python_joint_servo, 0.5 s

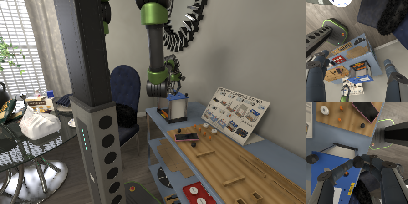R joints -30 4 108 -20 -82 -148, 481 -27 268, -7 -1 -100, -99 8 7, 16, tips 0 -16 144, 12 18 146, -12 17 145. L joints 81 8 123 44 -109 159, 241 562 392, 16 -29 -94, 88 48 0, 126, tips 0 75 145, 12 -74 147, -12 -74 147. Torso joints 831. Base. Camera -368 -670 582, 65 67 -34, 71 -70 -2
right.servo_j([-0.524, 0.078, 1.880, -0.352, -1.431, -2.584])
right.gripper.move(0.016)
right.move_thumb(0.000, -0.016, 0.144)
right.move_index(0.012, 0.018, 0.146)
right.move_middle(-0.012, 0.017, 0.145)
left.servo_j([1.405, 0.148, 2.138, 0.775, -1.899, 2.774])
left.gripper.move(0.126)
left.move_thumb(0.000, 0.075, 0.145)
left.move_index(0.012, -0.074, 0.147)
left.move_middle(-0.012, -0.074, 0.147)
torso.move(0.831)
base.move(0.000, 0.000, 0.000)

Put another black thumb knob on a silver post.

right.servo_j([-0.591, 0.124, 1.824, -0.302, -1.391, -2.656])
right.gripper.move(0.002)
right.move_thumb(0.000, -0.002, 0.139)
right.move_index(0.012, 0.003, 0.140)
right.move_middle(-0.012, 0.005, 0.140)
left.servo_j([1.406, 0.147, 2.140, 0.776, -1.900, 2.775])
